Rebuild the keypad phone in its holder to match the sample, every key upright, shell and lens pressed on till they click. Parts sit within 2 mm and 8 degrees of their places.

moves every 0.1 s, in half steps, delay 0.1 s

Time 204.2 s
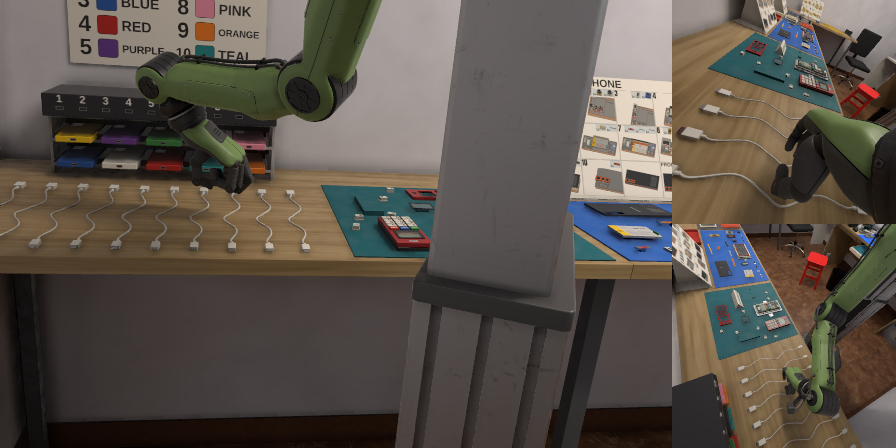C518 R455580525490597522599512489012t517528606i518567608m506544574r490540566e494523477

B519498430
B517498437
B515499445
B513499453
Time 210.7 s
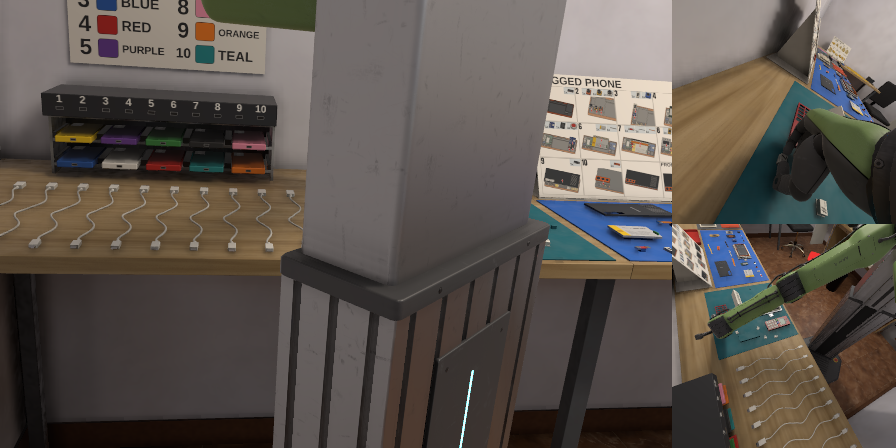C518 R536590582500600508599499513004t517532607i518559608m507544574r490540566e524517508

Rt501503498i501497498m500500497r500500497
hold
Rt500504499i500496499m500500497r500500497
Rm500500497r500500497
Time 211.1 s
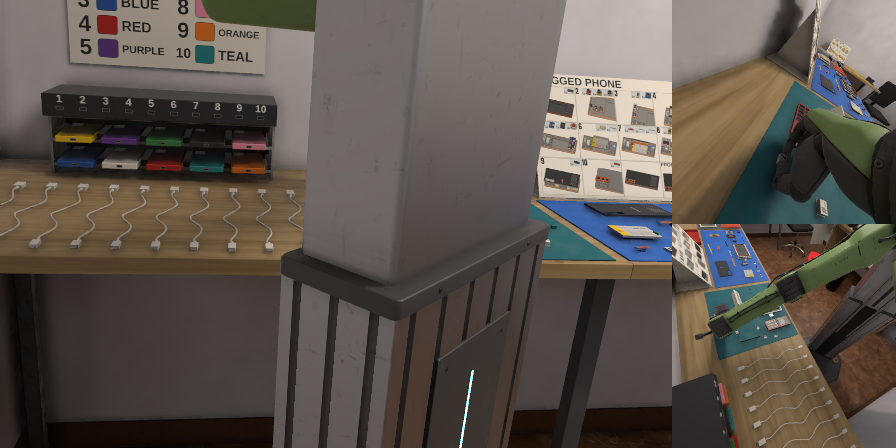C518 R536590582500600508599499513003t518533606i519559608m507544571r490540563e524517508

Ri501495498m500500497
Rm500500497r500500497
hold
Rm500500497r500501497
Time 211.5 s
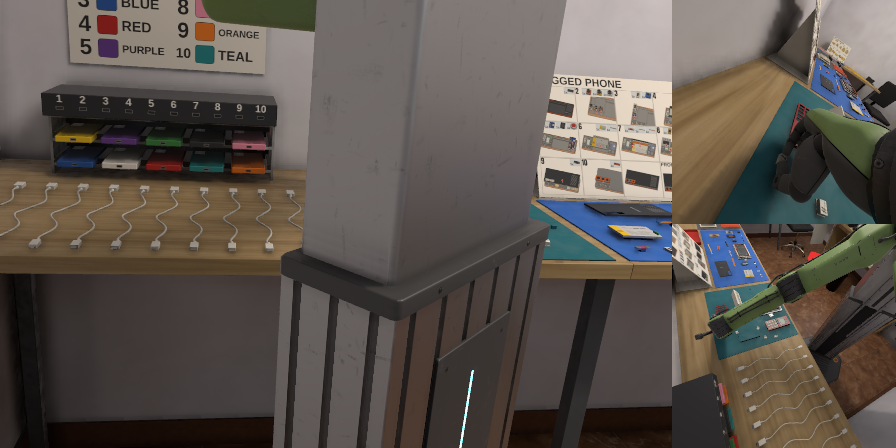C518 R536590582500600508599499513003t518533607i519558608m507544568r490541561e524517508

hold
R500490498e500490498
R500472498e500472498
R500458498e500458500
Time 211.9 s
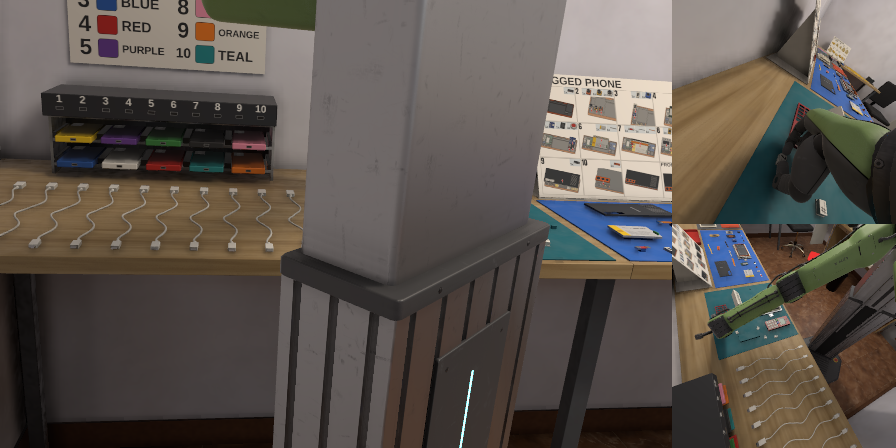C518 R536589582500600508599499513003t518533607i519558608m507544565r490542558e524514507

R500452498e502456500
R500454498e502456500
R500464500e500462500
R500480500e500480500
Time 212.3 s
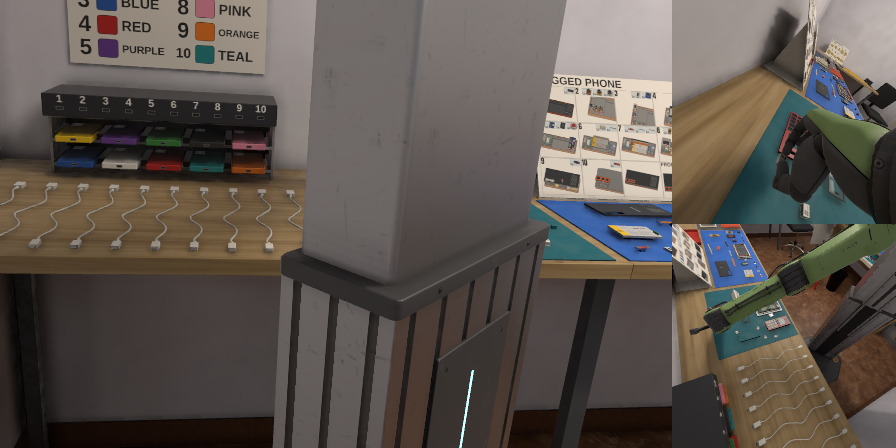C518 R536580582500600508599499513003t518533607i519558608m507544565r490542558e524506507

hold
hold
hold
hold
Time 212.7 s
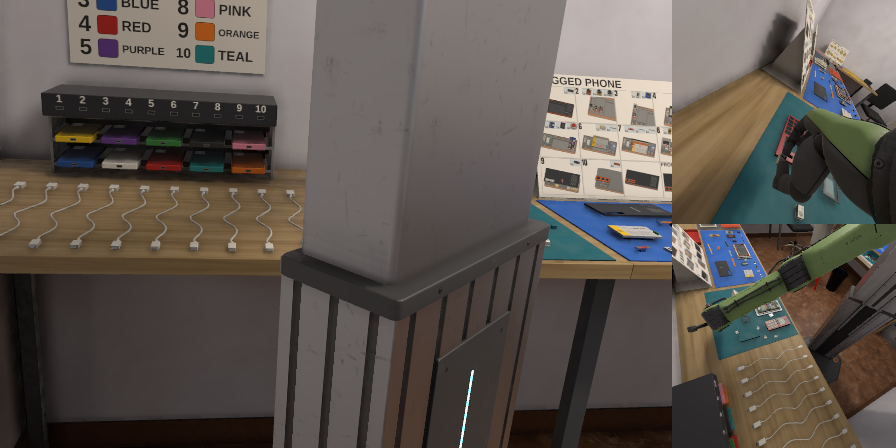C518 R536577582500600508599499513003t518533607i519558608m507544565r490542558e524504507

B499500501
B493500505
B484500511
B474500515
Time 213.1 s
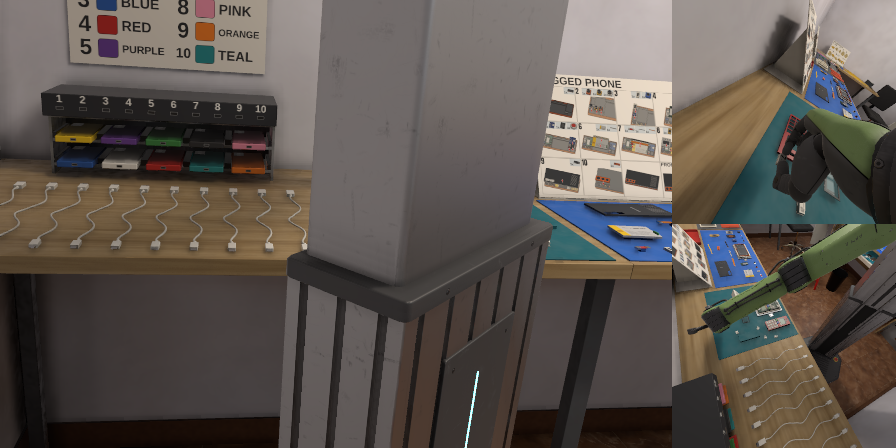C518 R532578582500600508599499515003t518533607i519558608m507544565r490542558e523504507

B465500517
B456500522
B449500529
R500500498 B442500536
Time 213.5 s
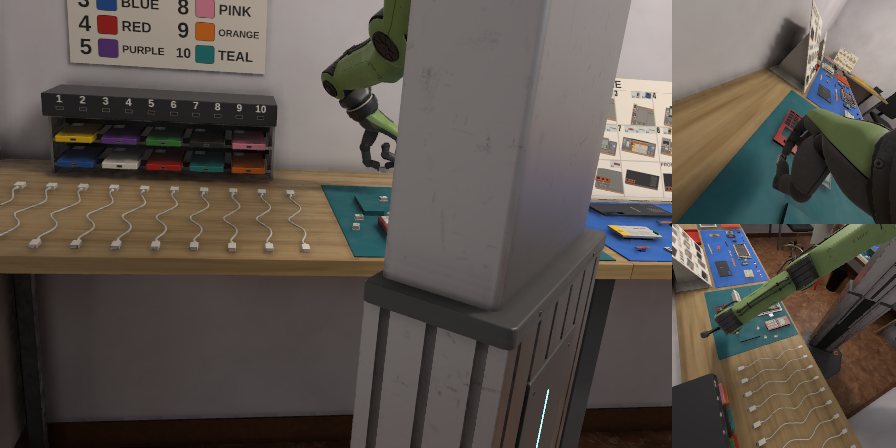C518 R530577574500600508597499524003t518533607i519558608m507544565r490542558e526504500

B438499541
R498498498 B434499547
B432499549
R500500500 B431499551
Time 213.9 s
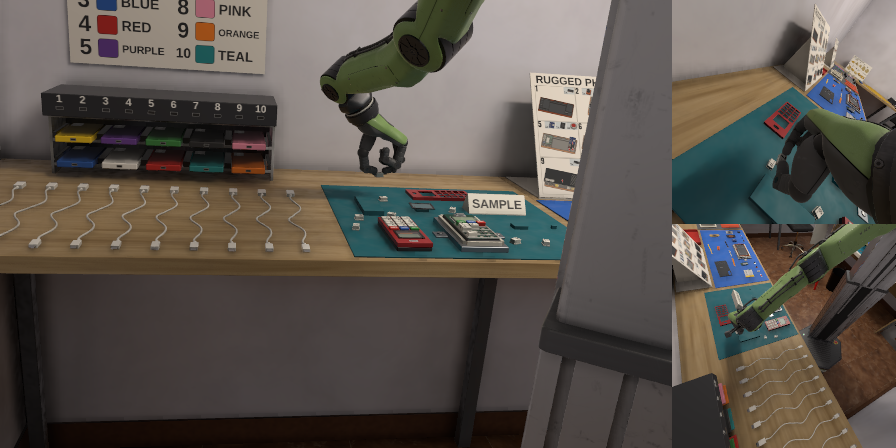C518 R527577561498600508593499537003t518533607i519558608m507544565r490542558e534504487

B432498553
B434498553
B438499549
B443499545
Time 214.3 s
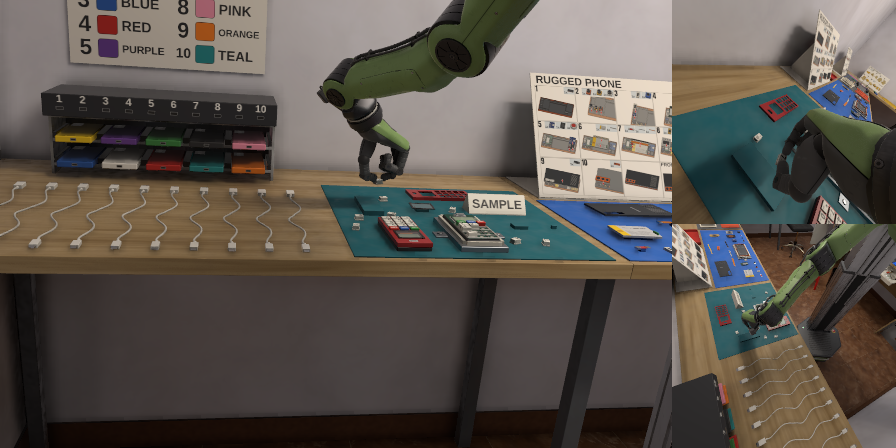C518 R527577544497600507586499552003t518533607i519558608m507544565r490542558e547504472

B450499542
B457499537
R498502502 B465500529
B474500521
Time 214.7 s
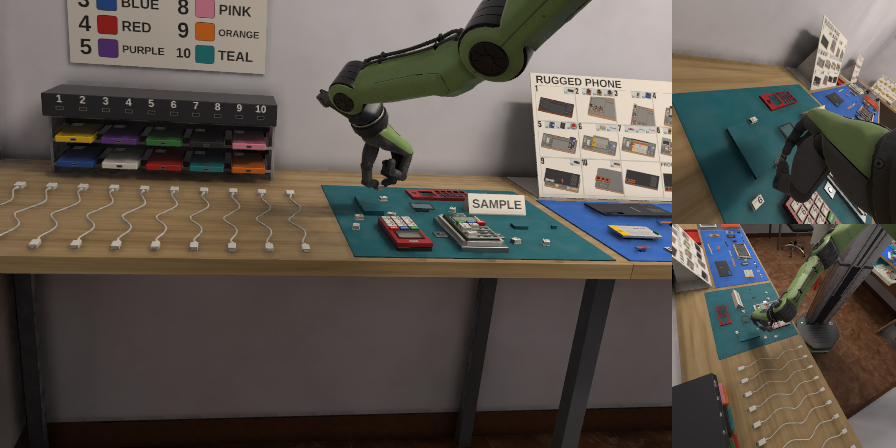C518 R526577535496600507580499560003t518533607i519558608m507544565r490542558e552504465

R500500502 B484500514
R500500502 B493500507
hold
hold
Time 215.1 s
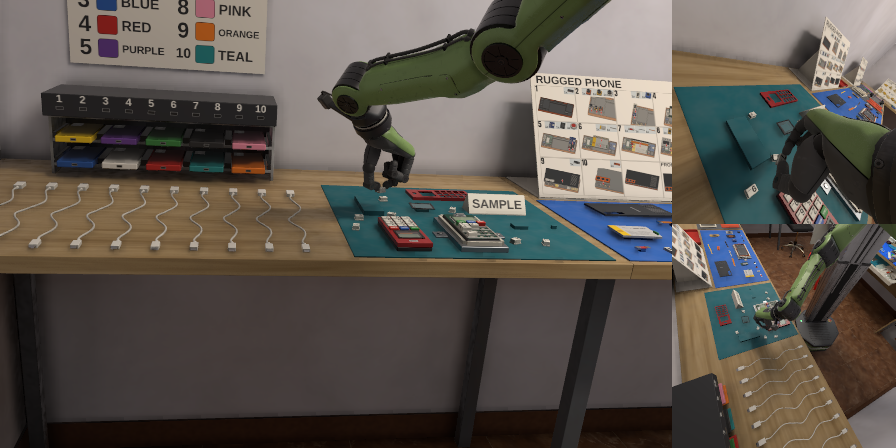C518 R526577532496600507578499563003t518533607i519558608m507544565r490542558e555504463

hold
hold
R505500497503488496500
R509502493505476493500
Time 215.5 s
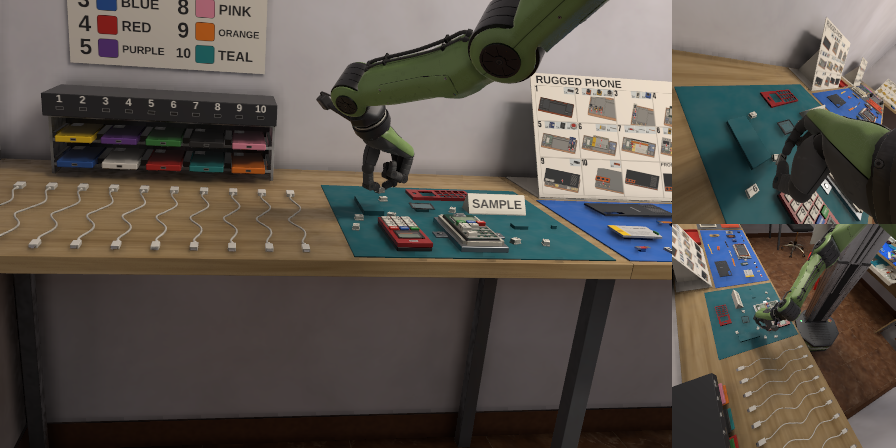C518 R526577533496600507578498563003t518533607i519558608m507544565r490542558e555504463

R514502490507468491500
R514502488507466491500
R514502486507464493500
R512502488507462495500
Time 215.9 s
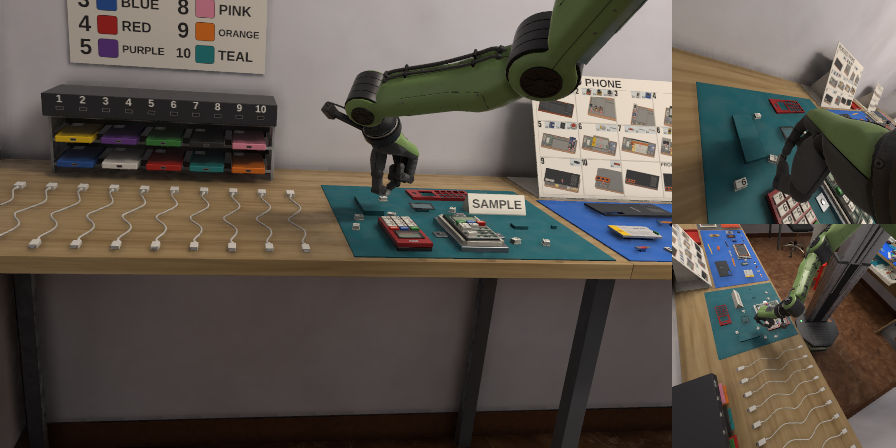C518 R529578531501599512560490579003t518533607i519558608m507544565r490542558e568509462

R510502489507462495500
R511500492507462497500
R511502492507462497500
R511502492505462497500
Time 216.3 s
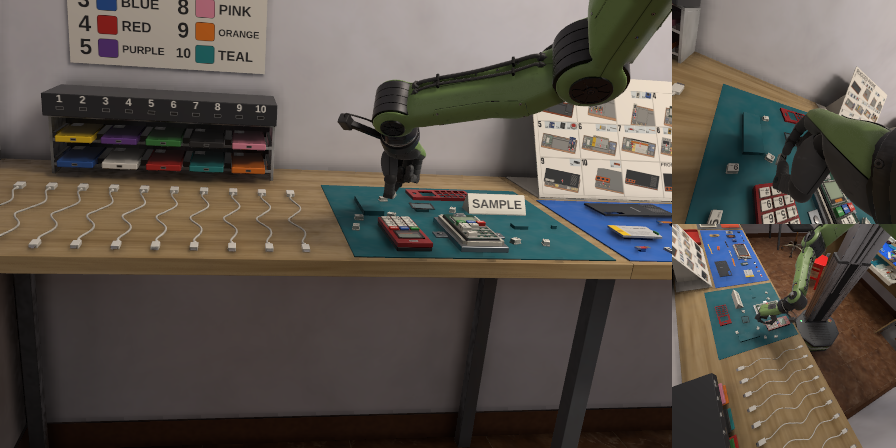C518 R532578529500598517535484592003t518533607i519558608m507544565r490542558e582510463

R511502492504462499500
R511502492504462499500
R512502490503462496500
R512502490503462496500
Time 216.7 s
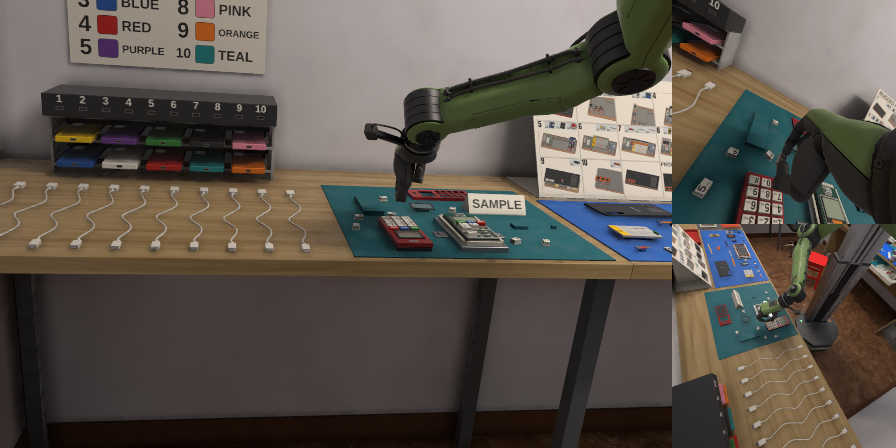C518 R535578528497598520507480598003t518533607i519558608m507544565r490542558e595506465

R512502490501462496500
R510502487501462496500
R510502487499462496500
R510502489499462496500
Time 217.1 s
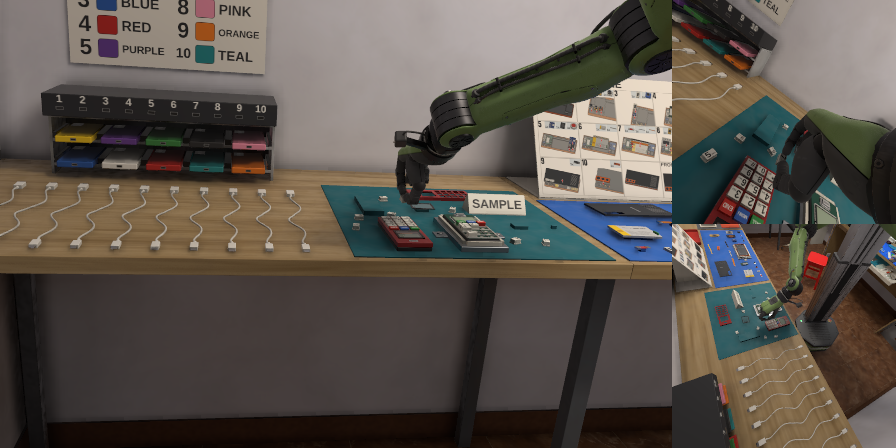C518 R537578526494598519478480595003t518533607i519558608m507544565r490542558e603499468

R510500489499462496500
R510502489497462493500
R512502490497462493500
R512502490497462495500
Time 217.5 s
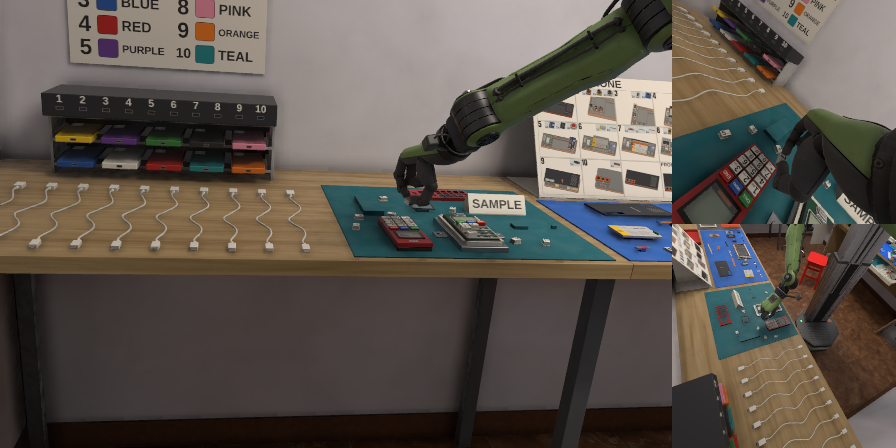C518 R539578524493598516451483585003t518533607i519558608m507544565r490542558e608491471

R512500490495462495500
R514500488495462495500
R514500486495462495500
R516500486495462495500
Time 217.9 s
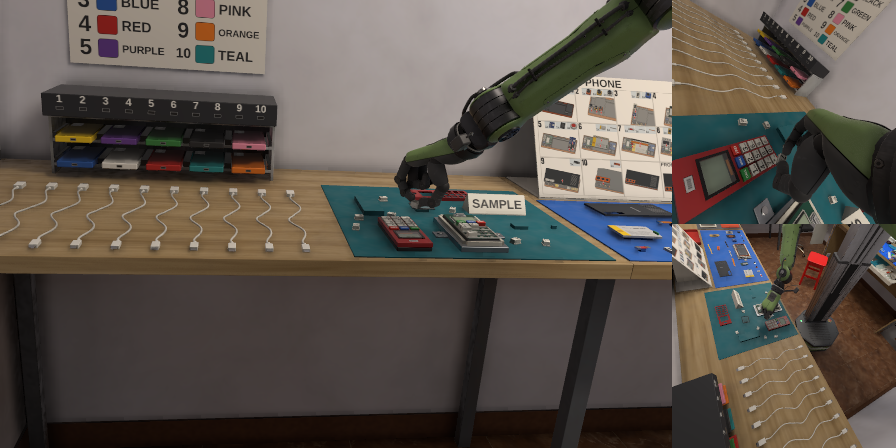C518 R542579521493599511428488569003t518533607i519558608m507544565r490542558e609484475

R518502487495462495500
R522502487494462497500
R525502483494462499500
R529500482494462499500
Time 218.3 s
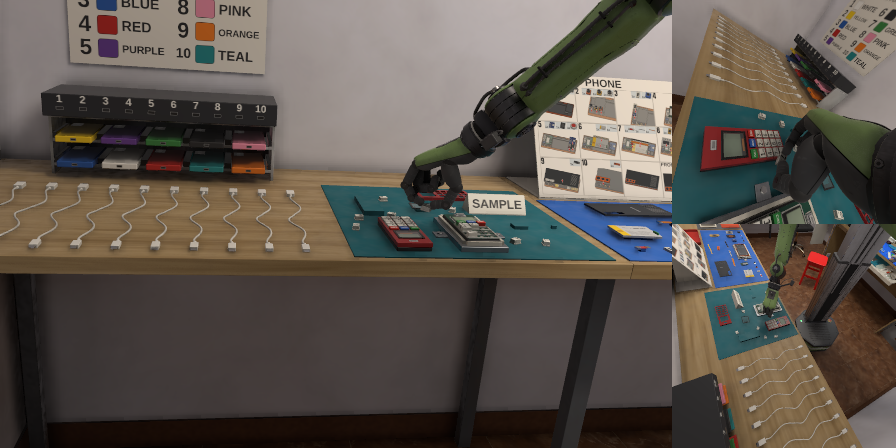C518 R546579518494600505411492546003t518533607i519558608m507544565r490542558e610479476

R531502480495462503500
R534502479495464505500
R536504477497464510500
R534502477500464514500
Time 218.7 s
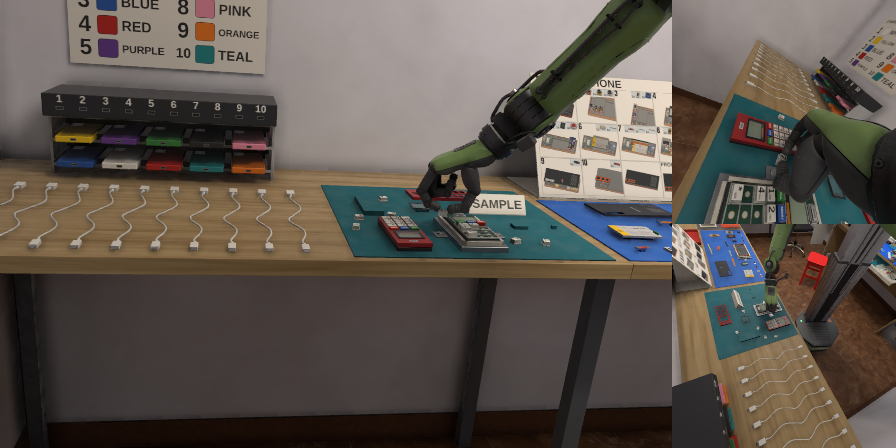C518 R552580514490600500402491520003t518533607i519558608m507544565r490542558e611478476

R532502476502466516500
R532502476505468519500
R532502476505472519500
R527502480506478517500
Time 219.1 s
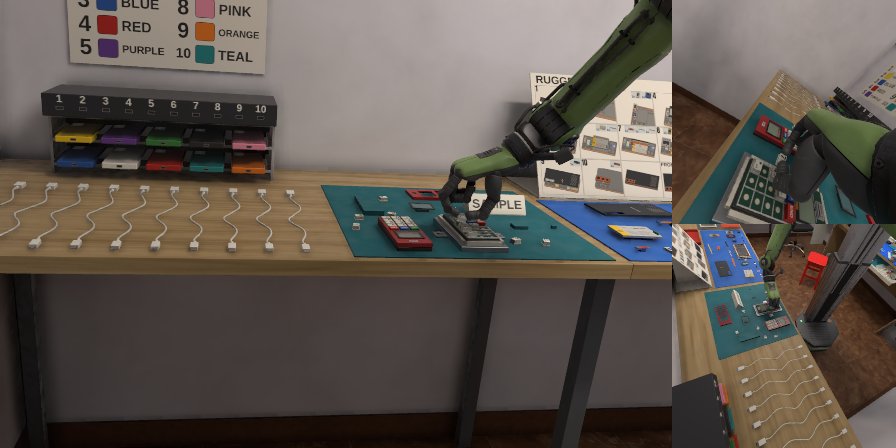C518 R558580509478597499403477494003t518533607i519558608m507544565r490542558e614483473

R516502488504488511500
R505500495
hold
hold
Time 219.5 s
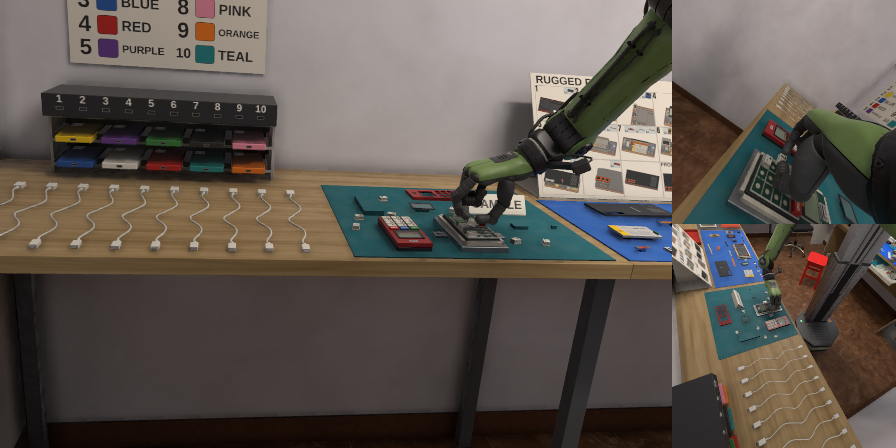C518 R561580507471596499405471486003t518533607i519558608m507544565r490542558e616486470

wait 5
R498500500
hold
hold
hold
R500512498506500499500
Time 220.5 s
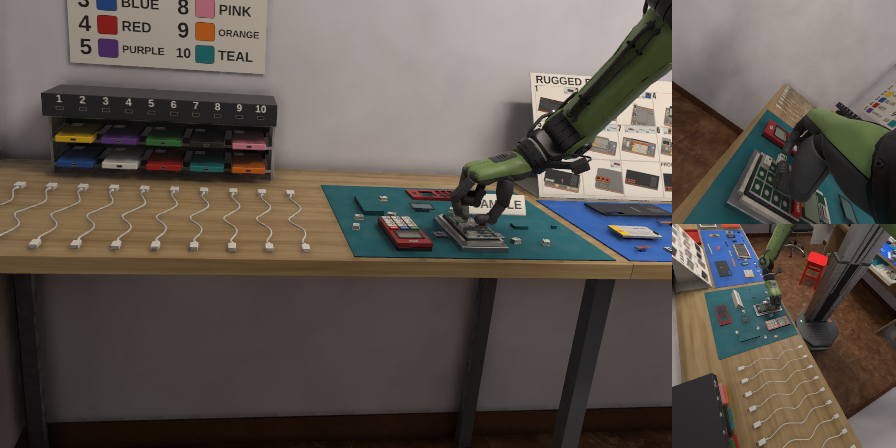C518 R561581507471596499405472487003t518533607i519558608m507544565r490542558e616486470

R499522496512500498500
R499518496510500500500
R498508500506500501500
hold
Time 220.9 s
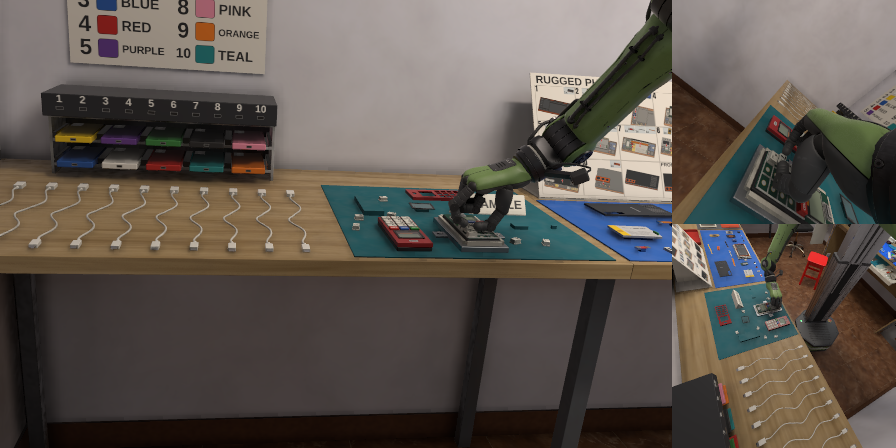C518 R560584507472596505405473485003t518533607i519558608m507544565r490542558e617488469

R500502500
R502500498
R503500496
hold
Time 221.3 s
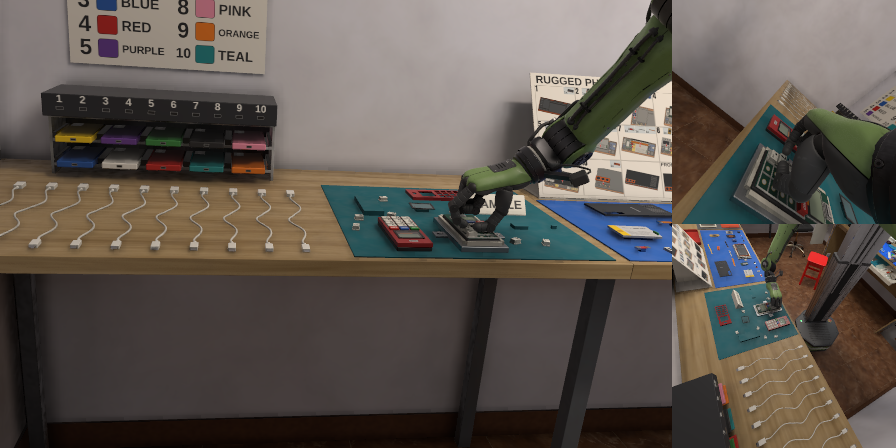C518 R560584507472596506405473485003t518533607i519558608m507544565r490542558e617488469

hold
hold
Rt500502499i500498499
Rt501500500i500499500
Rt500498500i500502500
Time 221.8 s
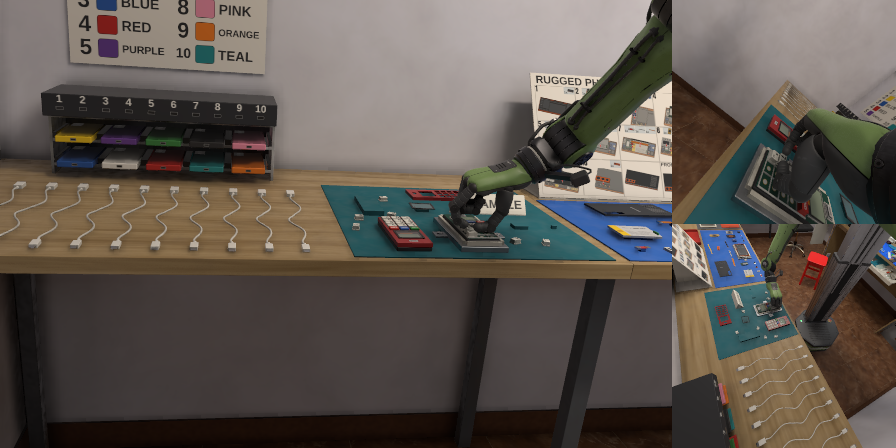C518 R561584507472596506405473485003t518533607i519558608m507544565r490542558e617488469

Rt500496501i500503500
Rt500495501i500506500
Rt500498500i499506500m500500504r500499504
Ri499504499m500500506r500499506
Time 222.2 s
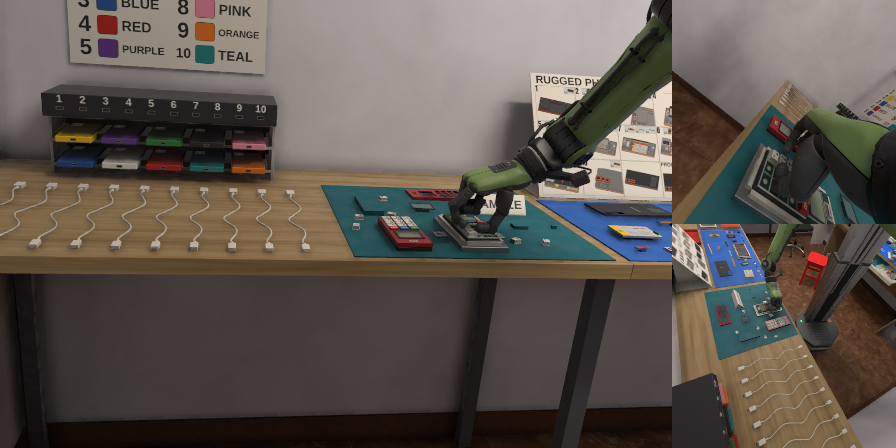C518 R561584507472596506405473485008t518529608i519561609m507544565r490542558e617488469

Rt500501499m500500506
Rm500500505r500500504
Rr500500503
hold
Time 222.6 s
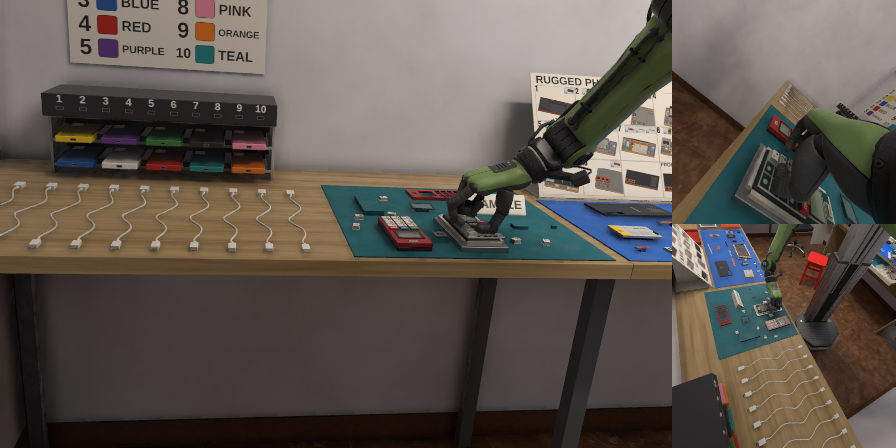C518 R561584506472596506405473485010t518529607i518565608m507544572r490540564e617488469

hold
R502486502498494498500t499499500i499501500
R497474504497490495500m500500501
R473476508496500489500i500501500
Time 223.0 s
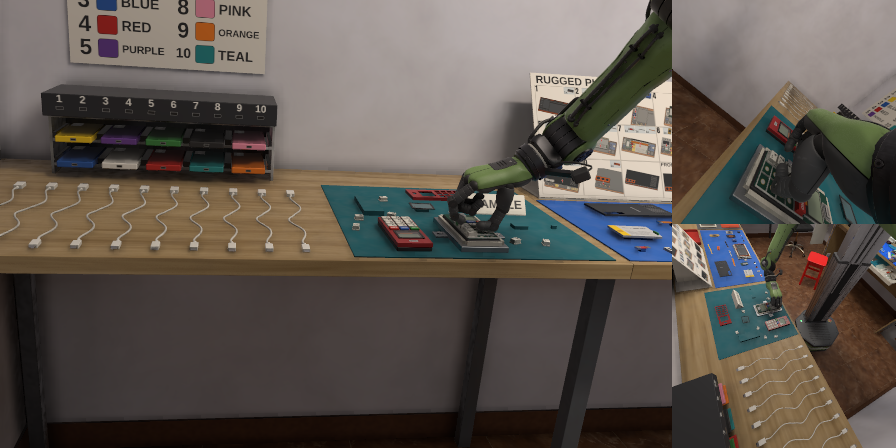C518 R561582507473596504405474482011t517529607i517566608m507544574r490540566e617487469

R450486511494516483500t500499500
R439494513496528483500
R442500512498534488500
R446500510499536492500
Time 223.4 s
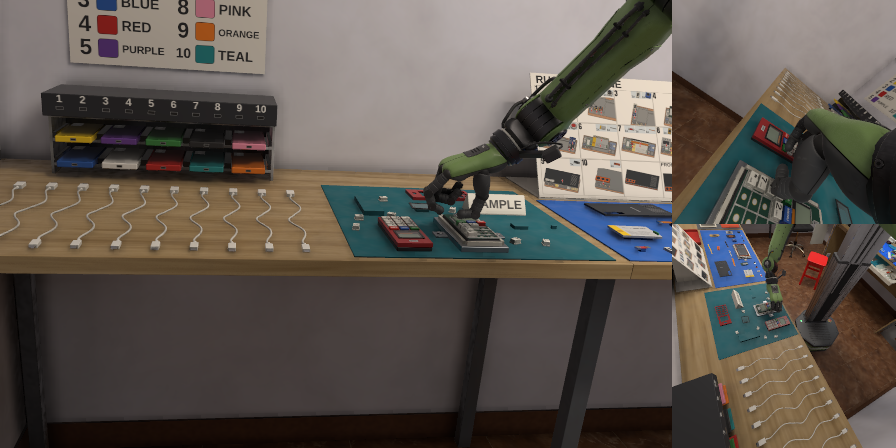C518 R551580509484599504401484496012t517528607i518566608m507544574r490540566e613481474

R450498511501536494500
R452498511503538496500
R456500508504538499500
R463502507504538501500
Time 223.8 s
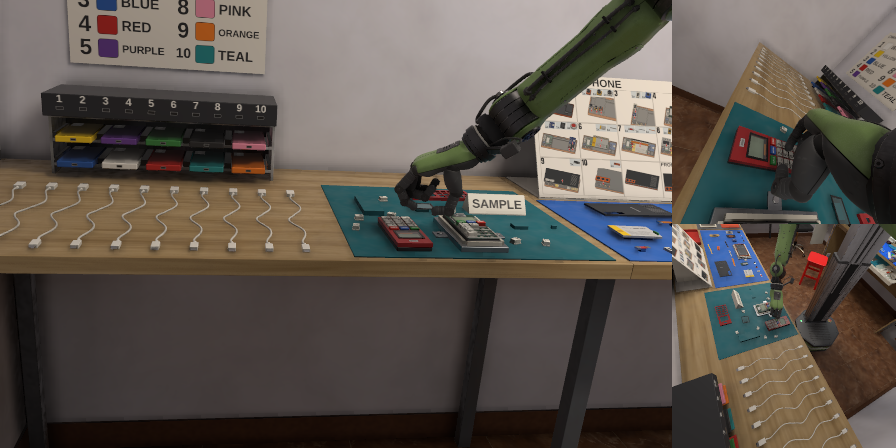C518 R541580511489599508404488524012t517528607i518566608m507544574r490540566e611480475

R467502507504538503500
R469502507503536505500
R471502506501536504500
R473500506501538504500
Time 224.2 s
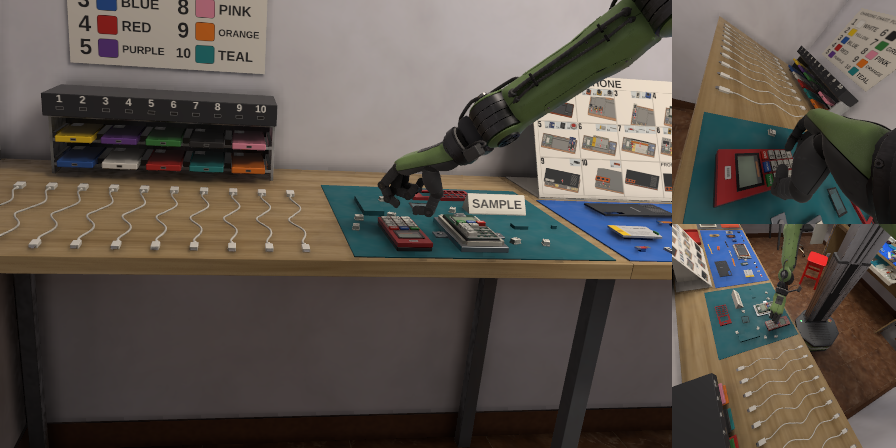C518 R534580513490599513414485549012t517528607i518566608m507544574r490540566e610486473

R474500508501538504500
R476500509501536504500
R477500507499536504500
R477500505499538504500
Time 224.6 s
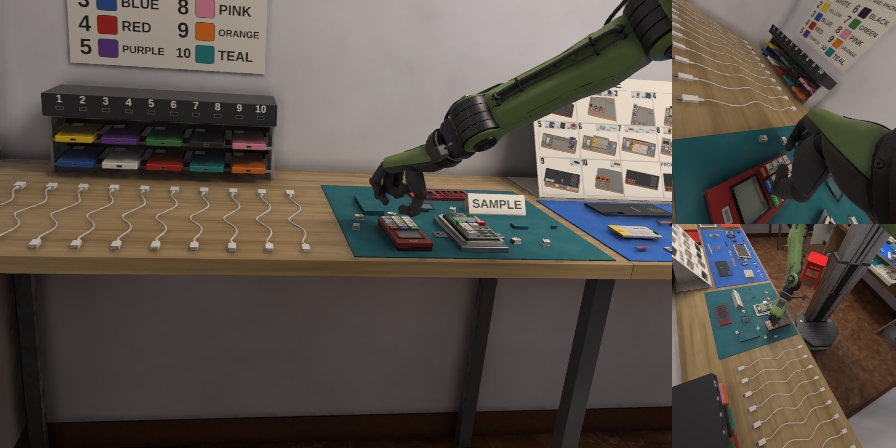C518 R530580514491598516432483571012t517528607i518566608m507544574r490540566e608494470

R477498503498538502500
R477498503498536502500
R475498504498536502500
R477498505496538501500
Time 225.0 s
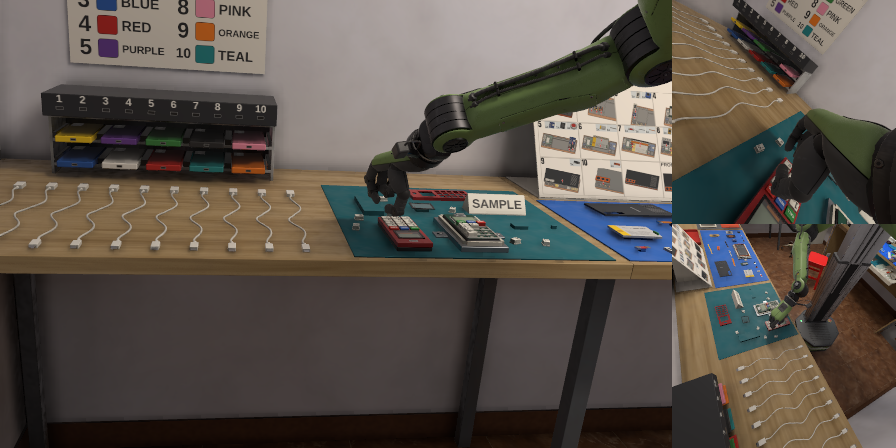C518 R525580515494598516454483587012t517528607i518566608m507544574r490540566e603502465

R477498507496538501500
R476498509494538501500
R478500511494536501500
R478504509492536501500
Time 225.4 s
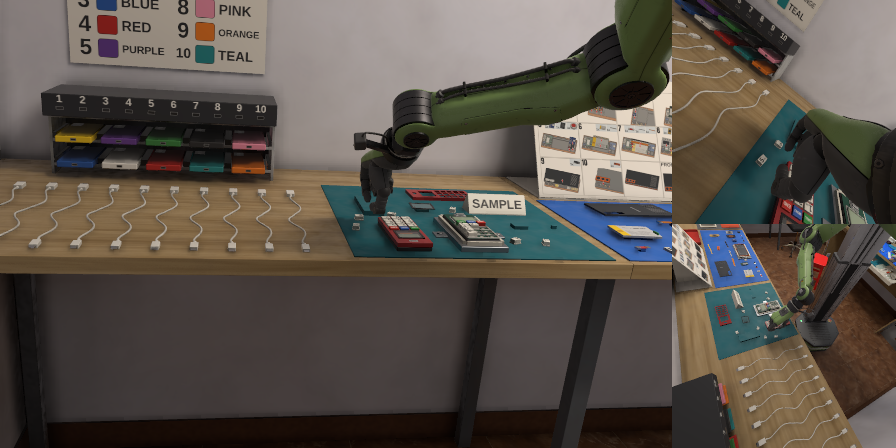C518 R520580516497599513481487597012t517528607i518566608m507544574r490540566e593510461

R481508505490534500500
R485518504490530499500
R491526503490522499500
R496518501494512499500
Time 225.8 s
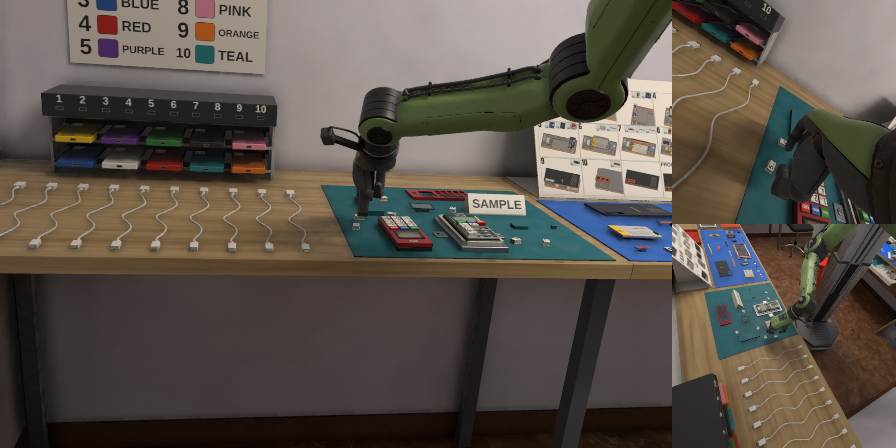C518 R516584516500600506505494600012t517528607i518566608m507544574r490540566e580514458

hold
R502500500
R500500498500500500500
hold
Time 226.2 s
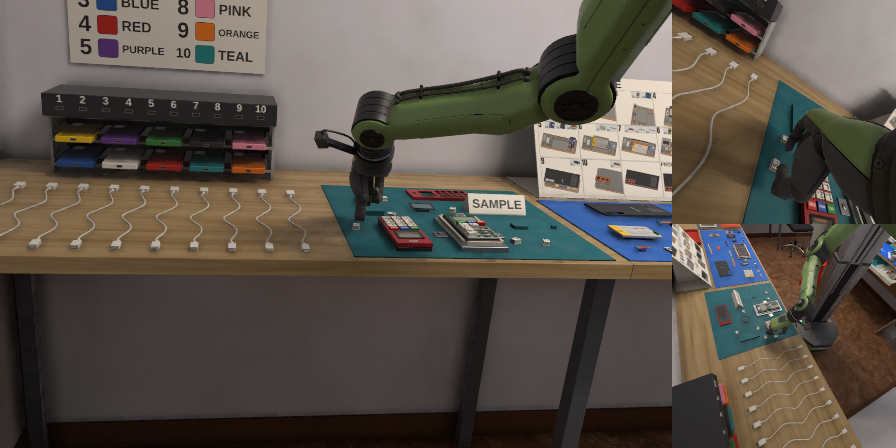C518 R516585517500600504508496600012t517528607i518566608m507544574r490540566e576515457

hold
hold
hold
R500480500502500498500
R498462500504500499500
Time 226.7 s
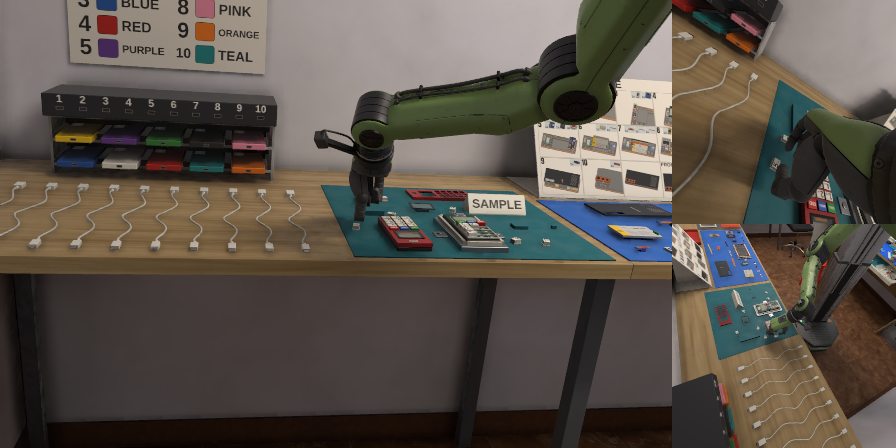C518 R516585516500600504508496600012t517528607i518566608m507544574r490540566e576515457

R500460500506500499500
R504470501504500499500
R502484500502500498500
hold
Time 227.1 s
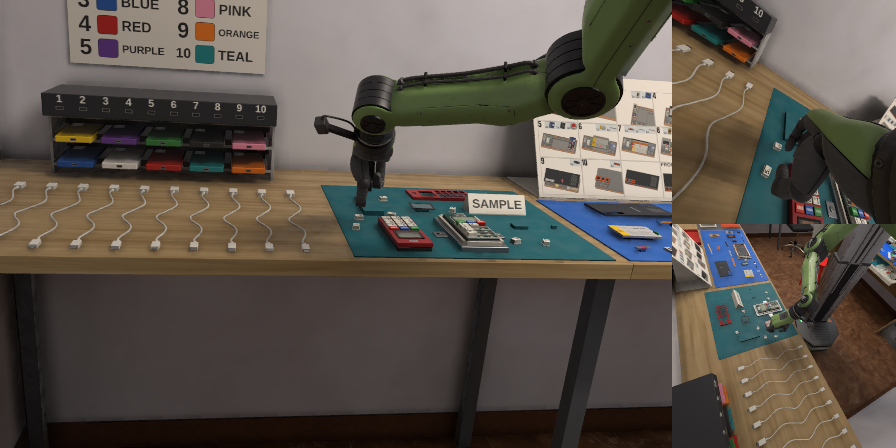C518 R516578517501600508508492599012t517528607i518566608m507544574r490540566e579513459

hold
hold
Rt513506502i499509505m499500505r500500501
Rt535523500i499534510m498511531r500499516
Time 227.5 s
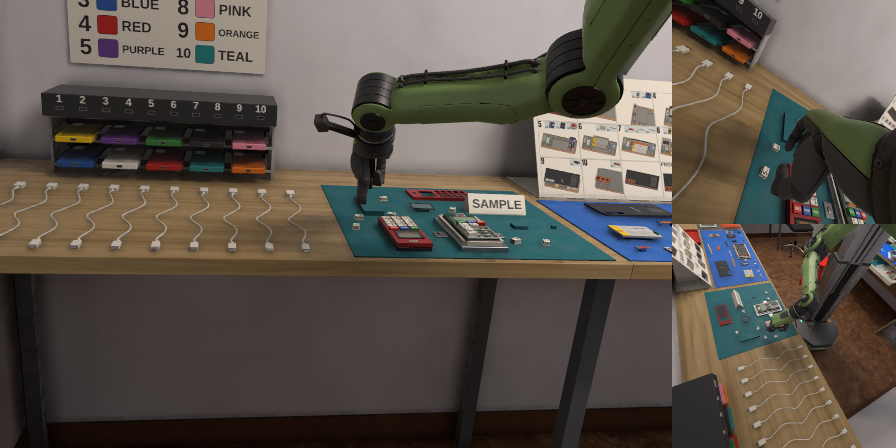C518 R516577517502600508508492599012t517528607i518567608m507544575r490540566e579513459

Rt546541489i503558501m497554551r497525548
Rt536554475i507559489m498597529r493577547
Rt509555467i508541481m500597495r493598518
R500498498t490540473i507517488m501559476r496576488
